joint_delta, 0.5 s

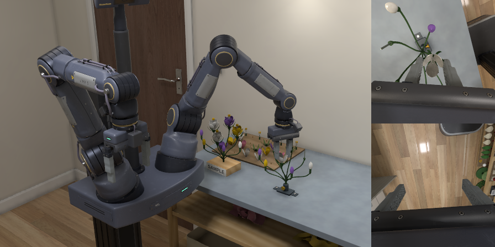R joints 23 -3 18 92 -19 89 -5, 359 -338 415, 0 0 -100, 0 100 0, 110. L joints -25 37 -75 108 28 49 93, 372 412 180, 0 0 -100, -49 -87 0, 38. Torso joints 574. Base. Camera 1239 -1062 973, -63 68 -36, 74 67 -4

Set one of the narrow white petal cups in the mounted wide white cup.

L482491482495487517507515 B500500500
